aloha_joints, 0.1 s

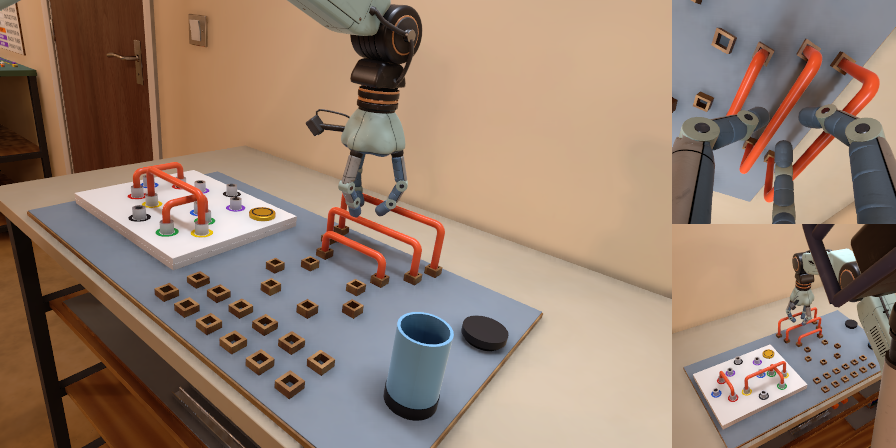R joints 10 43 62 1 66 -11, 611 -112 100, 1 -1 -100, 100 1 1, 32, tips 0 -24 147, 21 12 146, -21 12 147. Torso joints 256. Base. Camera 52 -501 362, 72 57 -40, 65 -75 9
[0.176, 0.745, 1.082, 0.022, 1.154, -0.195, 0.22, 0.000, -0.024, 0.147, 0.021, 0.012, 0.146, -0.021, 0.012, 0.147, 0.256, 0.000, 0.000, 0.000]

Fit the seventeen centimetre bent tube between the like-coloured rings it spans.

[0.173, 0.749, 1.097, 0.022, 1.136, -0.191, 0.22, 0.000, -0.024, 0.147, 0.021, 0.012, 0.147, -0.020, 0.012, 0.147, 0.256, 0.000, 0.000, 0.000]
